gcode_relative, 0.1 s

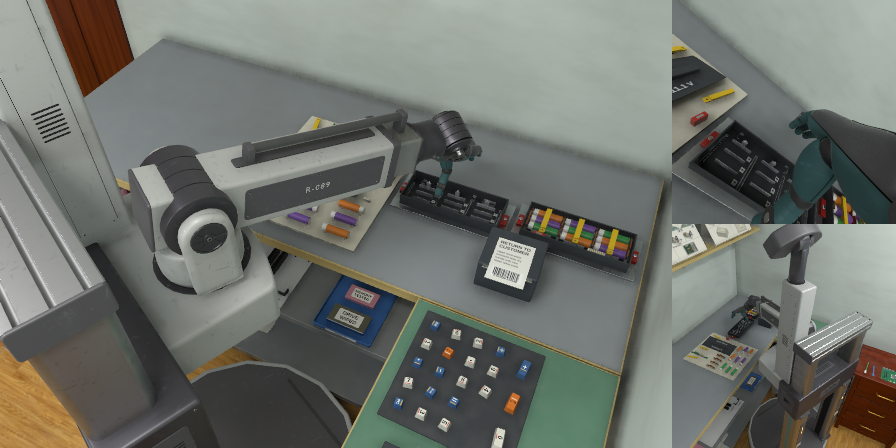R 646 2 101, -1 1 -100, 90 43 0, 93, tips 15 -21 116, 21 115 112, 4 117 116, -13 117 112, -28 112 90. Base. Camera -151 -659 1030, 40 55 -73, 80 -61 -2

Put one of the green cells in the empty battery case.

M100 (thumb) 0.0 3.0 3.0
M100 (index) -2.0 -3.0 3.0
M100 (middle) 0.0 -24.0 2.0
M100 (ring) 0.0 -15.0 5.0
M100 (little) -0.1 -4.4 3.7
